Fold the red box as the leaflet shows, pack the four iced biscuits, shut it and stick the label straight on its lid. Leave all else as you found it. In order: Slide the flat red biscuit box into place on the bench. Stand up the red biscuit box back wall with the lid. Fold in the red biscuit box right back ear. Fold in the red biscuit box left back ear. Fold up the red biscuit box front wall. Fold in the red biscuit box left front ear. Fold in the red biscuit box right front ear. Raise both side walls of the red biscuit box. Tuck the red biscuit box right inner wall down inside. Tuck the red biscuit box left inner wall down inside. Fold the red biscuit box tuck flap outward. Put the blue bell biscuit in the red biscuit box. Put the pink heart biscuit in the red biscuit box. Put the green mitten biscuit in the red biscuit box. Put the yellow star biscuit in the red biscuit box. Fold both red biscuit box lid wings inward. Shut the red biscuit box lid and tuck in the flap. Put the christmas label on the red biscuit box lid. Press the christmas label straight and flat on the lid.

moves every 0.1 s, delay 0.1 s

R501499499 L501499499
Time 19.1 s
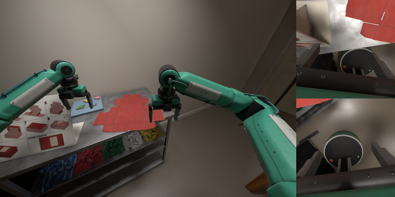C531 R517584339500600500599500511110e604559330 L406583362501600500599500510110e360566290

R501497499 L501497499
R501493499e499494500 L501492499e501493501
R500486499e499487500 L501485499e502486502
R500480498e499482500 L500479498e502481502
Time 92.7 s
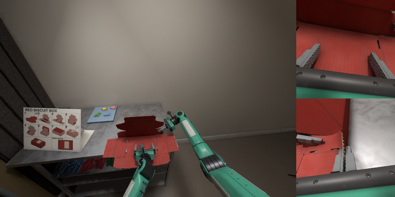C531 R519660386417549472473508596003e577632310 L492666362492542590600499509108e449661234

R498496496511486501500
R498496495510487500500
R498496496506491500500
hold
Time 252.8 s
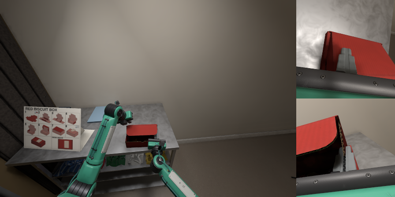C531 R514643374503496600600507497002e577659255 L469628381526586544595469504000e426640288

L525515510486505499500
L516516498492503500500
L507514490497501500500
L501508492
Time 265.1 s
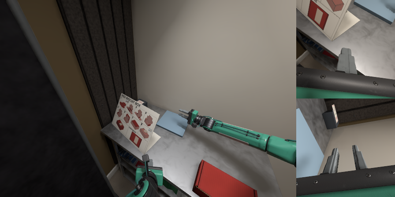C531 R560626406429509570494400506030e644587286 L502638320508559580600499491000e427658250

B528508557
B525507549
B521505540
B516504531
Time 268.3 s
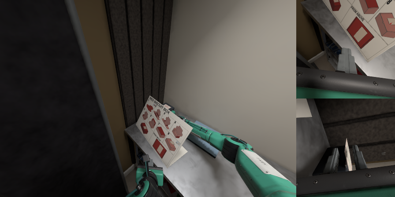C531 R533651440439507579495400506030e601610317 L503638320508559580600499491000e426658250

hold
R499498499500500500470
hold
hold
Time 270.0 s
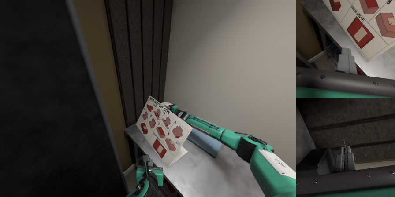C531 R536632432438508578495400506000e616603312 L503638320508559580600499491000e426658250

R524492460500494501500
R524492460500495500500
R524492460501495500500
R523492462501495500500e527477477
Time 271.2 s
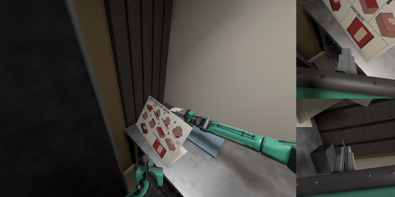C531 R554626406429507570495400505000e640590294 L503638320508559580600499491000e425658250

B488497477
B483496467
B478495458
B474494450
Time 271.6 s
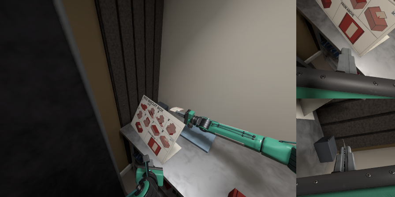C531 R554626405429507570495400505000e642590289 L503638320508559580600499491000e427658250

B471493443
B468493437
B465493432
B462492426
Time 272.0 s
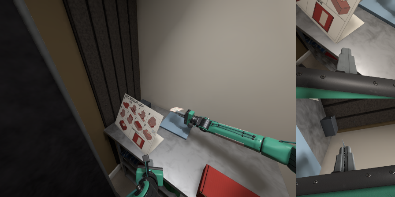C531 R554626405429507570495400505000e640590293 L503638320508559580600499491000e425658250

B461492423
B459492421
B459492420
R498498498 B460492421
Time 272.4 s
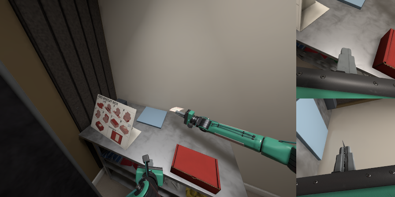C531 R554626405429507570495400505000e639590293 L503638320508559580600499491000e425658250

B461492424
B462492426
B464492430
B467493436
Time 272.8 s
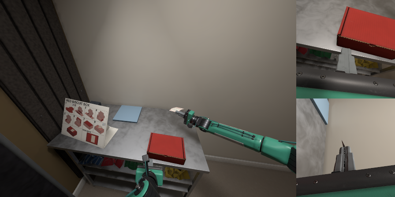C531 R553626406429507570495400505000e639590294 L502638320508559580600499491000e425658250

B470493442
B475494450
B479495457
B483496466
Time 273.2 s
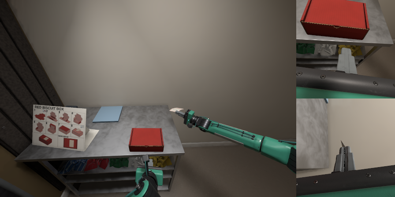C531 R553626406429507570495400505000e641590291 L502638321508559580600499491000e426658251

B487497476
B492498485
hold
hold
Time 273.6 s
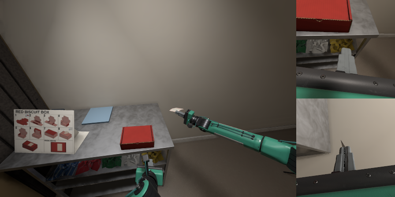C531 R553626406429507570495400505000e639591294 L502638321508559580600499491000e425658251

R496500498500499500500 L496500502499500499500 B500500500
R482500484500492500500 L485499513494500497500
R468501471501485501500 L473498525488501495500
R460503467501481501500 L466498532485501494500
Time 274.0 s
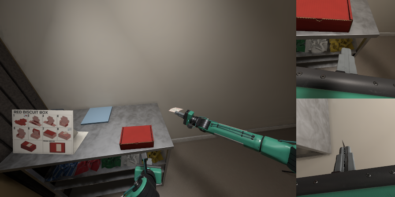C531 R552627404427507568495400505000e640589294 L501639321509561579600498491000e424658251

R458505467501481501500 L464499533485501494500e488492521
R459504466501481501500 L464498533485500494500e489491523
R460503466500480501500 L466497532485500494500e492490523
R462503466500480501500 L467497532485501493500
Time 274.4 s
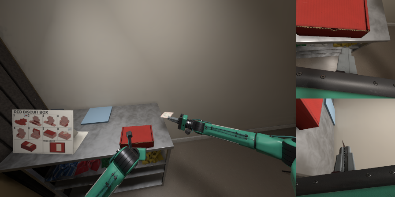C531 R533629389410504543496400502000e636587300 L485638338517577562599486491000e419655259

R461504466501481502500 L466498532485501493500
R461504465501481502500e480499522 L465497532485500494500
R461504466501481501500e478499523 L465497532485500494500
R462504471501484501500 L466497531485501494500e485479531
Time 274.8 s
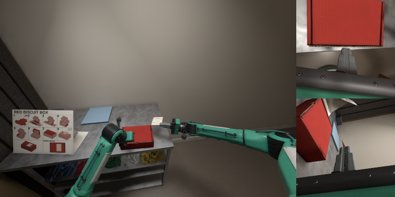C531 R516631374401501515499400501000e629586308 L470637353526587542596474495000e416649270

R463506474500486501500 L466497531486501494500e469469533
R466507482500491500500 L466496532486500494500e460462533
R469508489500495500500 L465495532485500494500e460457533
R472509494 L465495531485501494500e465455531
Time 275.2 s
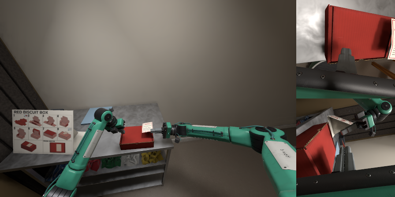C531 R501634363400500495500400500000e620589315 L456637367535591521593464500000e405637284

R475508497 L467495529487500494500e477459528
R485505498 L480496517492499496500e491476516
R495500498
L501499498
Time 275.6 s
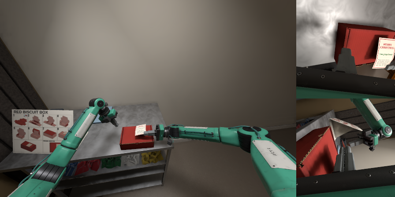C531 R491637361400500493500400500000e614593318 L444635379542591503590457508000e395621294

hold
hold
hold
R500500500
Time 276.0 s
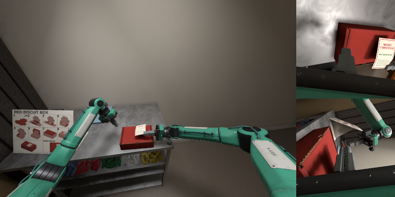C531 R491637361400500493500400500000e613593319 L443635379542591503590458508000e394621295

L501500499
hold
hold
hold
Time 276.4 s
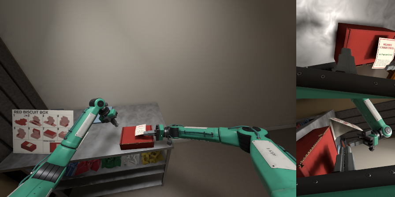C531 R491637362400500493500400500000e613593319 L444636379542591503590458508000e395621294

R497504500501498499500
R494508500501496499500
R495509500500497499500
R498510499500499498500
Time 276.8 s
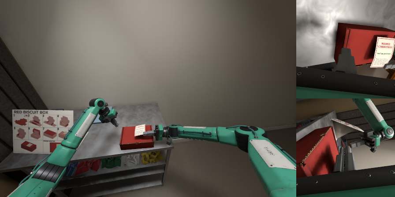C531 R490639362401501490500400499000e611593320 L444635379542591503590458508000e394621295

R500509499500500497500
R500507499501500496500
hold
hold
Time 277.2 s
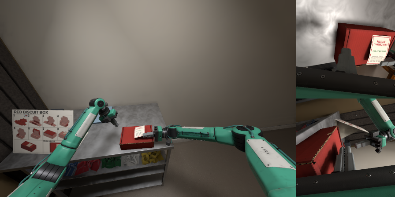C531 R489644362401505489495400499000e609593321 L444635379542591503590458508000e395621294

hold
hold
R500499498
R500499497
hold
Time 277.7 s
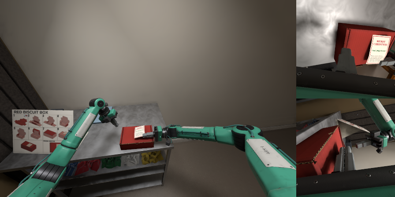C531 R489644362401505489495400499000e609593321 L444636379542591503590458508000e395621294

hold
hold
L522501502500500502500
L545504504500501503500
